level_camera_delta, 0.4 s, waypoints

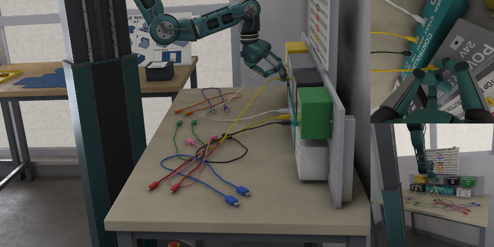R 277 387 1476, 65 76 -11, 75 -66 -12, 21, tips 0 30 106, 11 6 149, -12 7 149. Base. Camera 554, -2 33 94, 100 7 0

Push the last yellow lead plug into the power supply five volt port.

R505503500500500501485t500500500i483490489m517490489 B500500500
